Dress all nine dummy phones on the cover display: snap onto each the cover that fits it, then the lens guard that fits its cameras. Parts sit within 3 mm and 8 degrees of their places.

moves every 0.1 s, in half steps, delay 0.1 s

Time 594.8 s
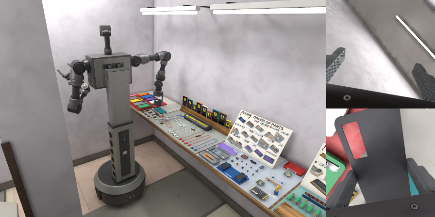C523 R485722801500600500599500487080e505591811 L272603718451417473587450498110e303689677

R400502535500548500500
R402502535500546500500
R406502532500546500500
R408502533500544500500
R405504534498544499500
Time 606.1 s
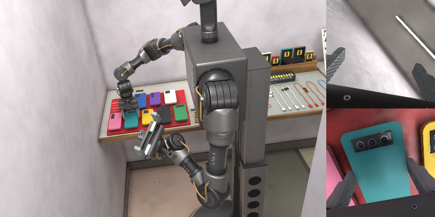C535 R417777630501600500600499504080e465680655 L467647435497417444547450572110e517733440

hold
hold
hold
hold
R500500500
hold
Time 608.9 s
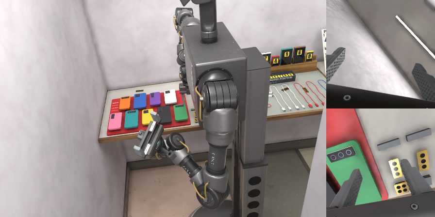C535 R511765635501600500600499495064e512648682 L467647435497417444547450573110e516733440

R592500504500504500500
R590500504
R588498504500502502500
R582498506500502502500
R566500505
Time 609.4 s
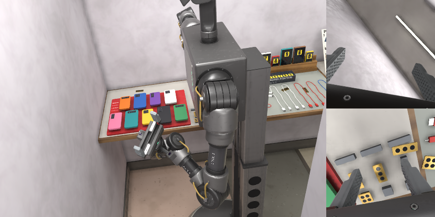C535 R536765636501600500600499493064e517652682 L467647435497417444547450573110e516733440

R548500501500502500500
R524500502
R508500500
hold
hold
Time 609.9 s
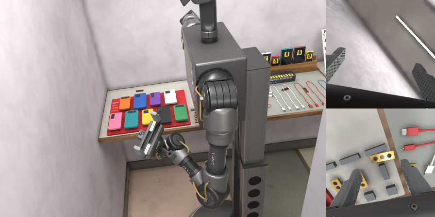C535 R547765637501600500600499492064e521656681 L467647435497417444547450572110e516733440

R500518494500500500504e496524494
R500536488e502540490
R498550488e506544490
R504554492e504546488
R500550496e502540488
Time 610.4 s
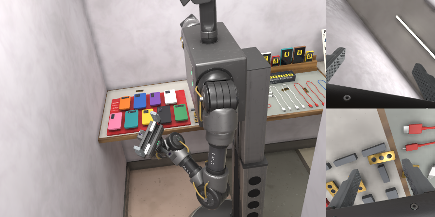C535 R547772635501600499600499492068e521663680 L467647435497417444547450572110e516733440

R500542498
R502532500
R500524500
hold
R500502498
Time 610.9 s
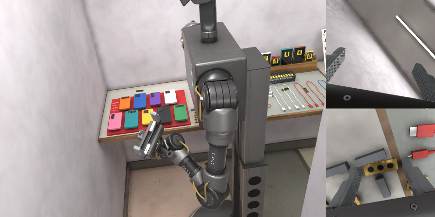C535 R547782635501600500600499492068e522670678 L467647435497417444547450572110e516733440

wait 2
R500500500500500500460
R500500500500500500460
R500500500500500502460
hold
R500500500500500500460
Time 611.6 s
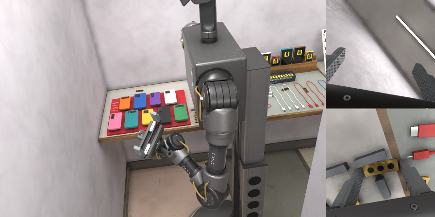C535 R547783635500600499600500492054e522671677 L467647435497417444547450572110e516733440

R500500500500500500490
R500496500500500500490
R502476500500500500490
R498452500
R476434500
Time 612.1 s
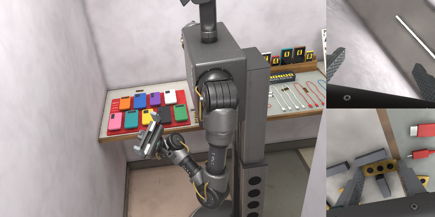C535 R547781635500600499600500492054e522670678 L467647435497417444547450572110e516733440

R452428501500498500500
R424444501
R404470502500498500500
R398488504500496500500
R402494506
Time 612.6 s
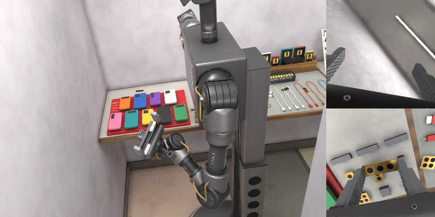C535 R532766635500600500600500493054e516653682 L467647435497417444547450572110e517733440

R404496504
R404498506500498498500
R402498506500496498500
R398498506
R394500506500496500500
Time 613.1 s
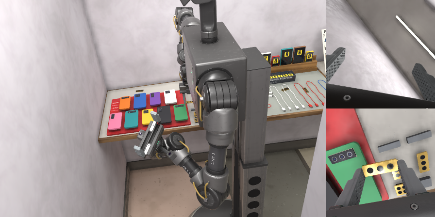C535 R506765636500600500600500495054e512647682 L467647435497417444547450572110e516733440

R386500508
R382498508502496500500
R378498508502496498500
R374500506
R374502504500496500500e438544477
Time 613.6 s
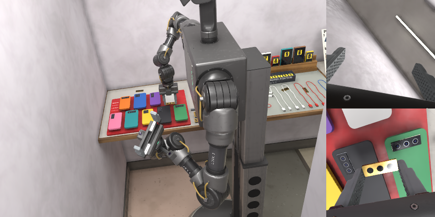C535 R475765638500600500600500499054e503657680 L467647435497417444547450572110e516733440

R376502504
R374500506502496500500
R376502504502496500500
R378502504
R384504506500498502500
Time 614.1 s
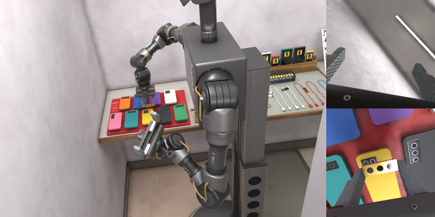C535 R441765639501600499600499502054e485668672 L467647435497417444547450572110e516733440

R400506506502496500500
R424510505
R450512503502498502500
R476508502
hold
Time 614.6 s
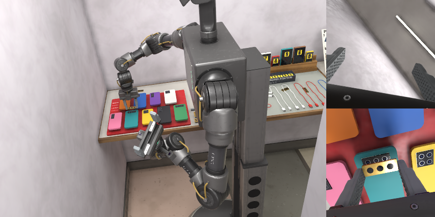C535 R417767640501600500600499504054e469674661 L466647435497417444547450572110e516733440

hold
hold
R500516500
R498528500
R500530500
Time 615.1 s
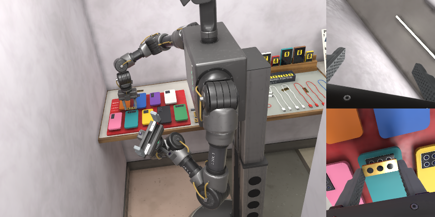C535 R417768641500600500600500504054e468675660 L467647435497417444547450572110e516733440

R500522502
R500518500
R502514500
R500510500
R500510502
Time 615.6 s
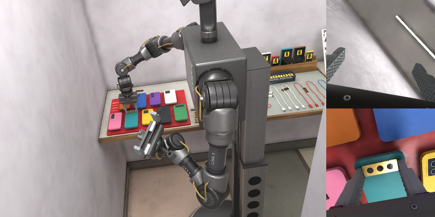C535 R417774640500600500600500504054e468678658 L467647435497417444547450572110e516733440

hold
hold
R500506502
R500502502500500500514
R500502502500500500509
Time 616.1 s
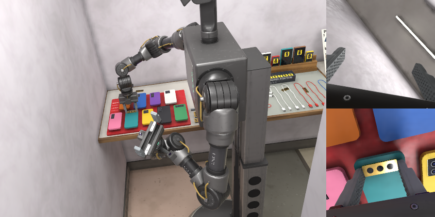C535 R417774640500600500600500504054e468678658 L467647435497417444547450572110e517733440

hold
hold
hold
hold
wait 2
R502476500
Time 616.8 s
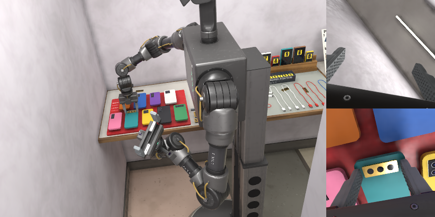C535 R416775641500600500600500504063e468678658 L467647435497417444547450572110e516733440

R508456502
R540456511500492500500
R578468521500484500483
R607482530500478500500
R619494534498476500500
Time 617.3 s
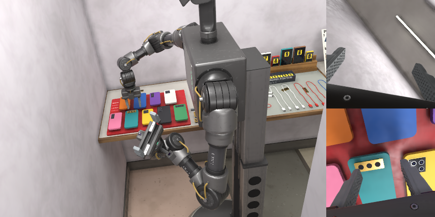C535 R425766643500600500600500510063e475672665 L466647435497417444547450572110e516733440

R623500534498474500500
R621498532500474498500
R621498532500474498500
R617500530498474500500
R619500532498474500500
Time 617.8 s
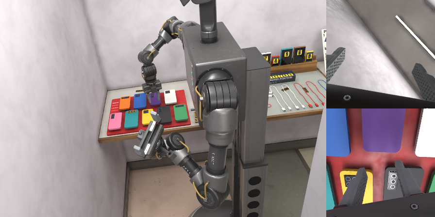C535 R457765652501600501594499533046e498659678 L467647435497417444547450573110e516733440

R621500532500474500500
R623500532500474500500
R621500528498474500500
R620500520498474500500
R622498514500474500500e528458501
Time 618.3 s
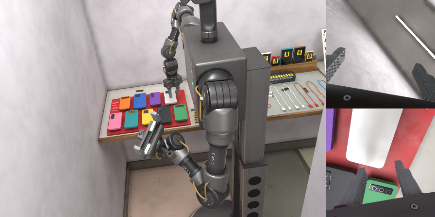C535 R489766660500600500584500555046e512641682 L467647435497417444547450573110e516733440

R622498502500474500500
R620500490500476500500
R622500474500474500500
R613498458500474502500
R603500436500474500500
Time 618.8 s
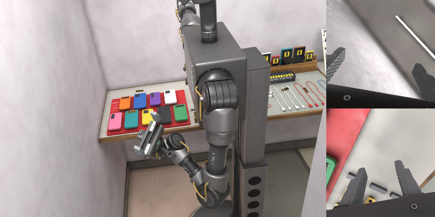C535 R522766660501600500568499573046e516636682 L467647435497417444547450573110e517733440

R595500420500474500500
R584500408500474502500
R574500405500476502500
R568500409500476500500
R561500421500478500500
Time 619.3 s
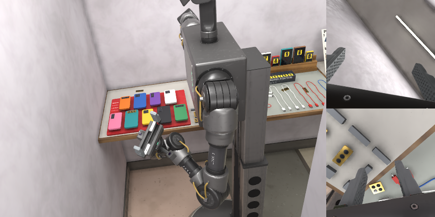C535 R547765639500600500549500587046e519656681 L467647435497417444547450572110e517733440

R547502439500484500500e555578471
R529502457500490502500e550548479
R516500478500494502500
hold
hold
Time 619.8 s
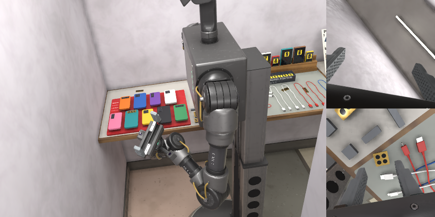C535 R558765625501600500537500593046e530674676 L467647435497417444547450572110e516733440

R496502500
R500504498
R506516496
R512532494
R510546494
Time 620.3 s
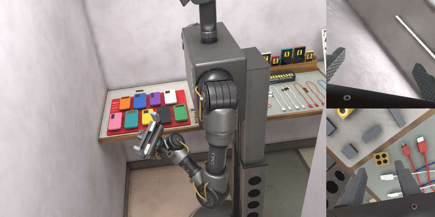C535 R558767624500600500536500593046e530675675 L467647435497417444547450572110e516733440

R506554496
R504552498
R502542500
R500532500
R500522500
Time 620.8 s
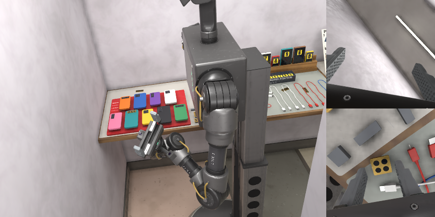C535 R560780623500600500537500593046e530683672 L467647435497417444547450572110e516733440

R500512502
R500504500
hold
hold
R500498500500500500460
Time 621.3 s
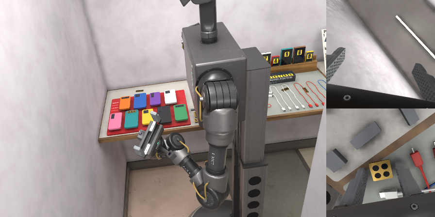C535 R560783623500600500537500593046e530684671 L467647435497417444547450572110e516733440

R500498500500500500460
R500500500500500500460
R500500500500500500462
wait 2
R500496500
R500476500
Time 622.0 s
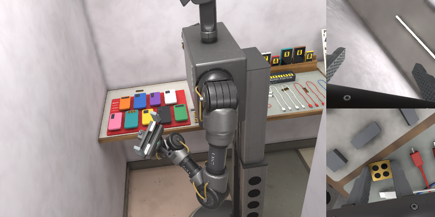C535 R560783624500600500537500593032e530684671 L467647435497417444547450572110e516733440

R496450502
R476430512
R450424523
R423444533
R407472542
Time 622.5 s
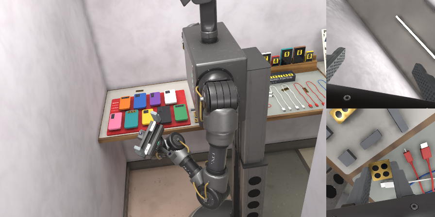C535 R557771625500600500537500593032e527673676 L467647435497417444547450572110e516733440

R403490544
R409496544
R409498544500504500500
R409500544500508500500
R405500546500514498500
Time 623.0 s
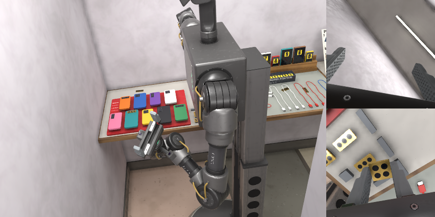C535 R530765637500600500538500593032e516650682 L466647435497417444547450572110e516733440

R399498550500520498500
R395498552500528498500
R391498554500534498500
R387498556500538500500
R385498558502540500500
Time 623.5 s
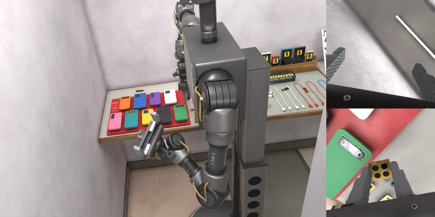C535 R502765650500600500556500583032e513640682 L466647435497417444547450572110e516733440

R381500556502540500500
R383502554500540500500
R383502554500540500500
R381500556500540500500
R383500556502538498500
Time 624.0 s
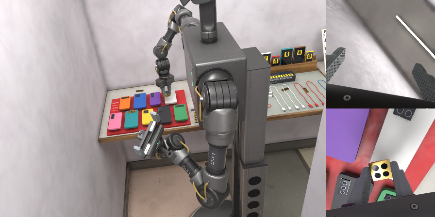C535 R470765665500600500583500556032e507648681 L467647435497417444547450572110e516733440

R383500556502538500500e434556479
R385500552502538500500
R387500552502538500500
R397506550502534500500
R409508544502530500500
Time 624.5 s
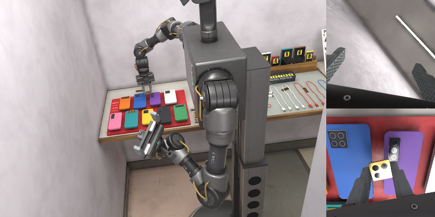C535 R439765679501600499597499523032e490662675 L467647435497417444547450572110e517733440

R431510533502522500500
R452510523504516500500
R476508512
hold
hold
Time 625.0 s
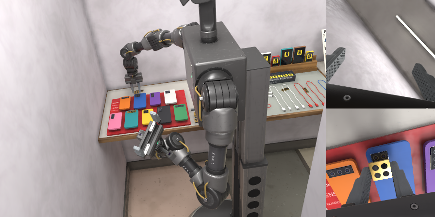C535 R422767686501600499600499503032e471670664 L466647435497417444547450572110e517733440

hold
hold
hold
R500514504
R502528506
